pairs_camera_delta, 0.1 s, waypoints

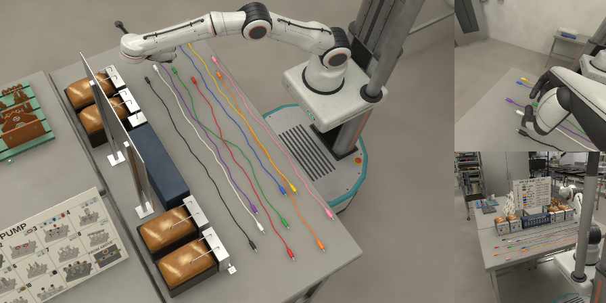R -287 -384 1895, -28 15 95, 81 -48 32, 9, tips 24 45 154, 25 88 156, 9 62 105, -14 57 94, -30 56 84. Base. Camera 1583, 4 -51 -86

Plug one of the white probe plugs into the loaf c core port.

position x=-1 y=+18 z=+31 rotation rx=-0.1 ry=+0.1 rz=-0.3 grip=+1 thumb thumb_x=+0 thumb_y=-1 thumb_z=+0 index index_x=+0 index_y=+0 index_z=+0 middle middle_x=+0 middle_y=+0 middle_z=+0 ring ring_x=+0 ring_y=+0 ring_z=-1 little little_x=+0 little_y=+0 little_z=+0 | base forward=+0 left=+0 turn_left=+0.0
